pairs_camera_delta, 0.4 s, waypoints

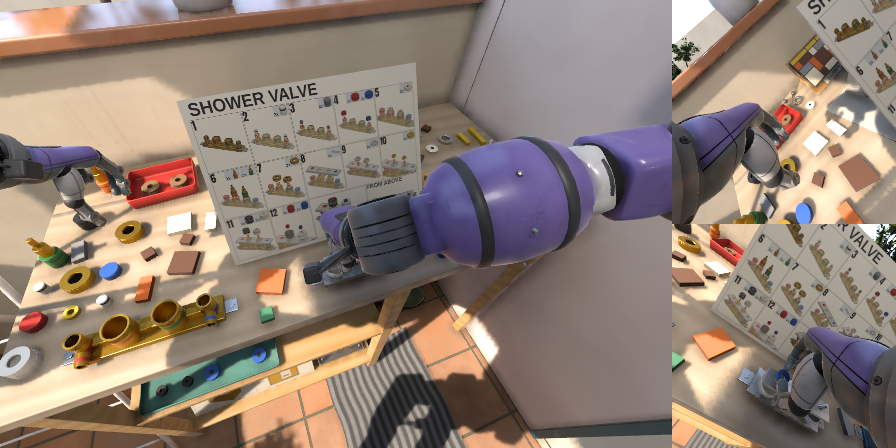R 2 57 499, 0 61 79, -34 -74 58, 8, tips 18 30 107, 18 62 108, 6 45 63, -10 43 55. L -378 -35 467, 0 62 78, 1 78 -62, 52, tips 15 -13 124, 23 -80 125, 6 -80 126, -10 -40 66. Base. Head 0 52. Camera 487, 0 -62 -78

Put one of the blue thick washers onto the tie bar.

R: position x=-2 y=-2 z=+4 rotation rx=+0.0 ry=-0.2 rz=-0.1 grip=-8 thumb thumb_x=+0 thumb_y=+7 thumb_z=-4 index index_x=+1 index_y=-7 index_z=-4 middle middle_x=+0 middle_y=+0 middle_z=+0 ring ring_x=+0 ring_y=+0 ring_z=+0 | L: position x=+1 y=+0 z=+0 rotation rx=+0.2 ry=+0.2 rz=+0.2 grip=+1 thumb thumb_x=+0 thumb_y=+0 thumb_z=+0 index index_x=+1 index_y=+1 index_z=+0 middle middle_x=+0 middle_y=+1 middle_z=+0 ring ring_x=+0 ring_y=+0 ring_z=+0 | base forward=+0 left=+0 turn_left=+0.0 | head pan=-0.4 tilt=+0.0
